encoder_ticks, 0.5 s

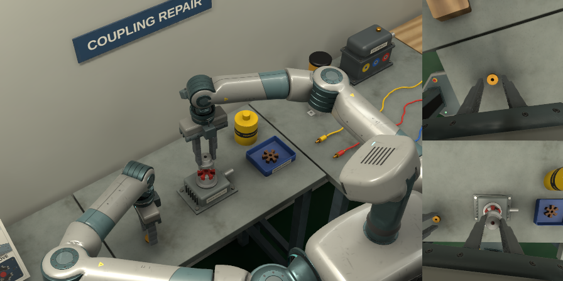R joints 97 -2 -87 71 -85 95 -107, 627 118 164, 0 -1 -100, 0 -100 1, 35. L joints 93 59 -103 112 88 -80 143, 548 348 33, 0 0 -100, 100 0 0, 46. Torso joints 680. Base. Camera -372 579 1394, 62 -30 -72, -46 -89 -3
3149,2029,1053,2858,1086,3125,835,35,3111,2721,881,3322,3048,1134,3674,46,680,0,0,2048

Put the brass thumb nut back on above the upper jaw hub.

3127,2032,1041,2868,1070,3105,839,0,3086,2718,877,3317,3028,1154,3676,46,681,0,0,2048
